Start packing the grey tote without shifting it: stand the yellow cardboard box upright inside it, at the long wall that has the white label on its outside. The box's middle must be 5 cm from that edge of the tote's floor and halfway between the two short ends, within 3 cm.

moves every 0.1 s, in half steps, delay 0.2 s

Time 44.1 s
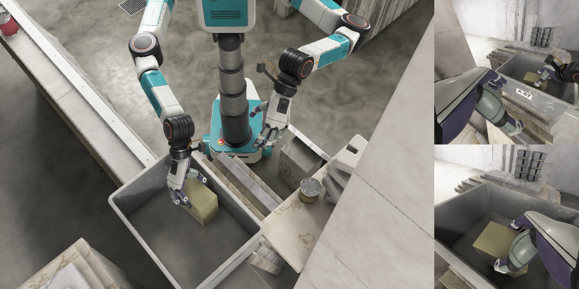C560 R460787370545585474436511424065t514507623i520587623m504587623r487586620l472592603e422745479 L506751407444583498493498600089t515505622i521401620m504400623r487400620l472402600e583744489

R508516496
R504514500
R502506502
R500502504
hold
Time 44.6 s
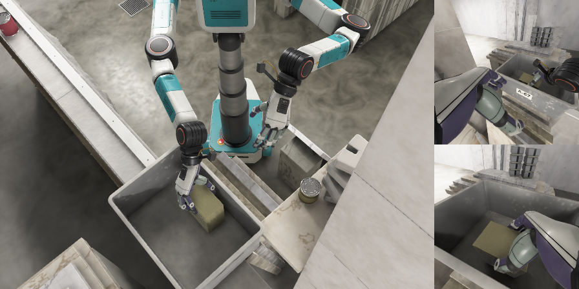C560 R465792367543585470431510429065t515507623i520587623m504587623r487586620l472590604e433748478 L506751407444583498493498600089t515505622i521401620m504400623r487400620l472402600e583744489

hold
hold
R500500502t503540490i500480500m500488498r500494500l500499500
Rt501514499i500493501m500496500r500498500
Rt500499500i500501500m500501500r500501500l500501500
Rl500501500
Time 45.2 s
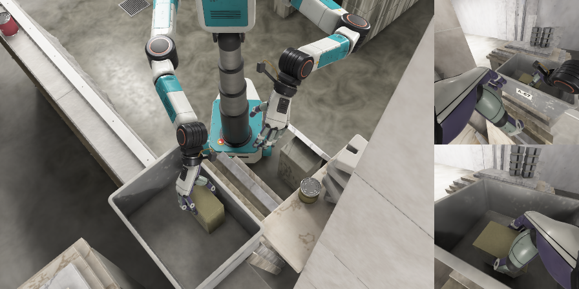C560 R465792368543585470431510429065t515507623i521587623m504587623r487586620l472590604e433748478 L506751407444583498493498600089t515505622i521401620m504400623r487400620l472402600e583744489

Rt499500500m500501500r500501500l500501500
Ri500501500m500501500r500501500l500502499
Rt500498500i500502500m500503500r500503500l500503499
Rt500494499i500506499m500506500r500507500l500505498
Rt500492499i500510498m500509500r500509500l500507497
Rt500494499i500511497r500508500l500506497
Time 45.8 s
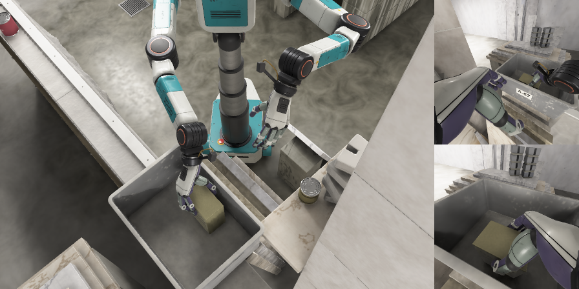C560 R464792368543585470430510429071t515504623i521591622m504590623r487589620l472592603e433748478 L506751407444583498493498600089t515505622i521401620m504400623r487400620l472402600e583744489

Rt500498500i500506499m500503500r500504500
Ri500499500
Rl500499500
Ri500496501l500498501
hold
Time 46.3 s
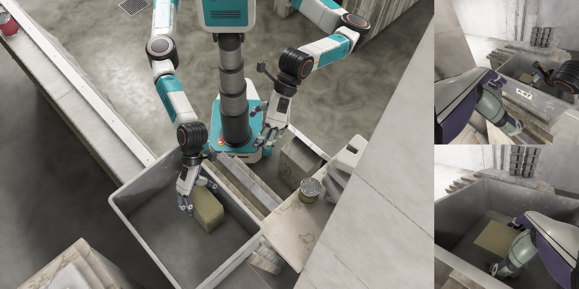C560 R465793368543585470431510429088t515497622i521601620m504598623r487598620l472600600e433748478 L506751407444583498493498600089t515505622i521401620m504400623r487400620l472402600e583744489

Rl500498501
R500498500 L500498502
R498500500t500499499 L498500500
R498498500
R494488502
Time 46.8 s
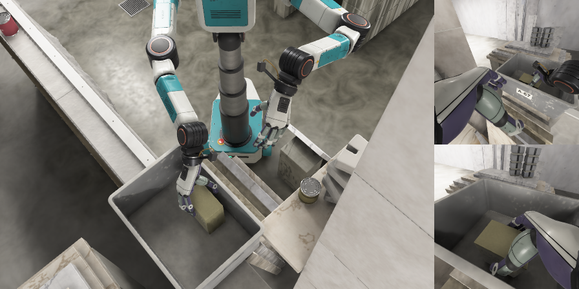C560 R465793368543585470431510429085t515498623i521598621m504598623r487598620l472597601e433748478 L506751407444583498493498600089t515505622i521401620m504400623r487400620l472402600e583744489

R492476504 L500498500
R486458508
R484440516 L500498502
R477422527
R471408533
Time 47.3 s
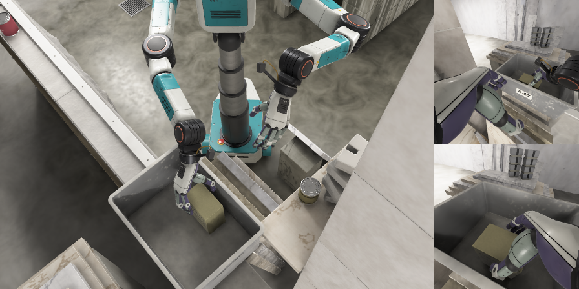C560 R463788368543585470430510429085t515497622i521598621m504598623r487598620l472596601e430746478 L506751407444583498493498600089t515505622i521401620m504400623r487400620l472402600e583744489

R465404537
R465408541
R467422539
R469436535
R477456527
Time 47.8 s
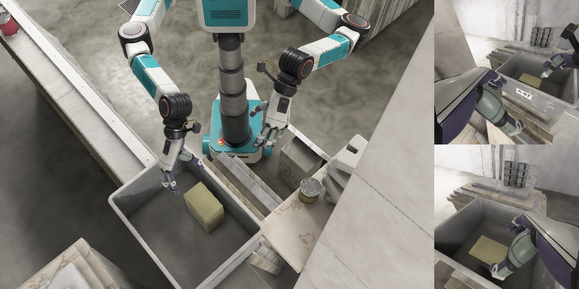C560 R455764377543585469430510429085t515497622i521598621m504598623r487598620l472596601e412733482 L506751407444583498493498600089t515505622i521401620m504400623r487400620l472402600e583744489

R484474518
R494488508
hold
R500498502
hold
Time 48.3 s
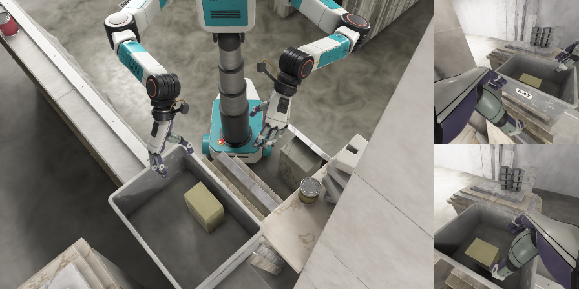C560 R450754383543585470430510429085t515497622i521598621m504598623r487598620l472596601e405728485 L506751407444583498493498600089t515505622i521401620m504400623r487400620l472402600e583744489

hold
R500500500
hold
hold
hold
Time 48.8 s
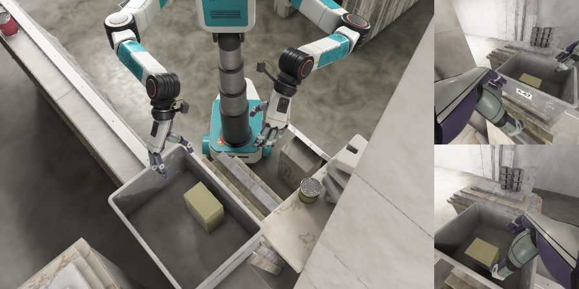C560 R450754383543585470430510429085t515497622i521598621m504598623r487598620l472596601e405728485 L506751407444583498493498600089t515505622i521401620m504400623r487400620l472402600e583744489

hold
hold
R500500500
R502500500
hold
